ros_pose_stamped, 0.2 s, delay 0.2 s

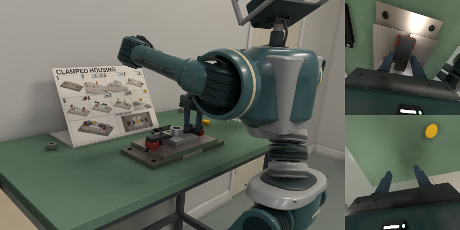R 359 -372 130, 0 0 -100, 100 0 0, 60. L 341 -36 72, 0 0 -100, -100 0 0, 46. Base. Camera -401 874 431, 66 -71 -26, -72 -69 7
right_pose: {position: {x: 0.3594, y: -0.3722, z: 0.1299}, orientation: {x: -0.709, y: -0.706, z: -0.002, w: 0.001}}
right_gripper: {position: 0.0596}
left_pose: {position: {x: 0.3405, y: -0.0359, z: 0.0717}, orientation: {x: 0.707, y: -0.707, z: 0.000, w: 0.001}}
left_gripper: {position: 0.0459}
base: {forward: 0.0000, left: 0.0000, turn_left: 0.000}

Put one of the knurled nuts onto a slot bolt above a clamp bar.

right_pose: {position: {x: 0.3593, y: -0.3722, z: 0.1300}, orientation: {x: -0.709, y: -0.706, z: -0.003, w: 0.001}}
left_pose: {position: {x: 0.3474, y: -0.0241, z: 0.1326}, orientation: {x: 0.717, y: -0.698, z: 0.001, w: 0.001}}
left_gripper: {position: 0.0559}
